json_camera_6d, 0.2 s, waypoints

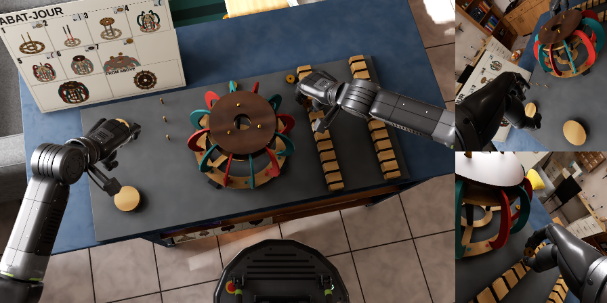R 209 -127 1135, 1 26 96, -67 -72 20, 18, tips 15 29 124, 24 60 125, 6 62 125, -10 40 61, -21 39 55. L -235 -3 992, 1 27 96, -54 81 -22, 41, tips 16 -9 117, 15 -86 118, 6 -43 74, -10 -41 66, -22 -39 59. Base. Camera 1165, -1 -27 -96
{"right": {"position": [0.209, -0.127, 1.135], "rotation": [-0.743, 0.647, -0.172, -0.670, -0.715, 0.200], "gripper": 0.018, "thumb": [0.015, 0.029, 0.124], "index": [0.024, 0.060, 0.125], "middle": [0.006, 0.062, 0.125], "ring": [-0.010, 0.040, 0.061], "little": [-0.021, 0.039, 0.055]}, "left": {"position": [-0.235, -0.003, 0.992], "rotation": [0.839, 0.521, -0.155, -0.544, 0.810, -0.220], "gripper": 0.041, "thumb": [0.016, -0.009, 0.117], "index": [0.015, -0.086, 0.118], "middle": [0.006, -0.043, 0.074], "ring": [-0.010, -0.041, 0.066], "little": [-0.022, -0.039, 0.059]}, "base": [0.000, 0.000, 0.000]}

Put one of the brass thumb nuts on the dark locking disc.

{"right": {"position": [0.202, -0.137, 1.080], "rotation": [-0.644, 0.739, -0.199, -0.765, -0.619, 0.175], "gripper": 0.003, "thumb": [0.016, 0.039, 0.122], "index": [0.023, 0.055, 0.124], "middle": [0.006, 0.059, 0.124], "ring": [-0.010, 0.040, 0.058], "little": [-0.021, 0.040, 0.053]}, "left": {"position": [-0.235, -0.003, 0.992], "rotation": [0.839, 0.521, -0.154, -0.544, 0.810, -0.220], "gripper": 0.041, "thumb": [0.016, -0.010, 0.116], "index": [0.015, -0.086, 0.118], "middle": [0.006, -0.044, 0.074], "ring": [-0.010, -0.041, 0.066], "little": [-0.021, -0.039, 0.059]}, "base": [0.000, 0.000, 0.000]}
